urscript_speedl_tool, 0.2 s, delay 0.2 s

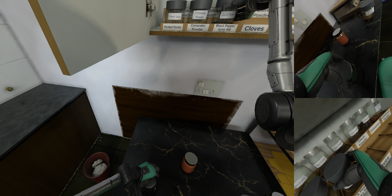R 358 -22 635, -44 26 86, 89 -1 46, 85, tips 15 -6 124, 21 93 126, 4 95 125, -13 95 122, -28 90 109. L 11 707 222, 0 100 0, -84 -1 -54, 96, tips 15 11 123, 21 -103 125, 4 -105 126, -12 -105 122, -28 -103 103. Base. Head 0 36. Camera 1469, 0 59 81, 100 0 0

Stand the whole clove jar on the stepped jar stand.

speedl(in_tool([-0.016, -0.004, 0.007, 0.01, 0.01, 0.02]), a=5) # right
rq_move(70) # right
set_thumb([0.000, 0.000, 0.000]) # right
set_index([0.000, 0.000, 0.000]) # right
set_middle([0.000, 0.000, 0.000]) # right
set_ring([0.000, 0.000, 0.000]) # right
set_little([0.000, 0.000, 0.000]) # right
speedl(in_tool([0.000, 0.000, 0.000, 0.00, 0.00, 0.00]), a=5) # left
rq_move(57) # left
set_thumb([0.000, -0.016, 0.001]) # left
set_index([0.002, 0.020, 0.002]) # left
set_middle([0.000, 0.034, 0.000]) # left
set_ring([0.000, 0.034, 0.000]) # left
set_little([0.000, 0.013, 0.007]) # left
set_base([0.000, 0.000, 0.00])
set_head([0.00, 0.00])
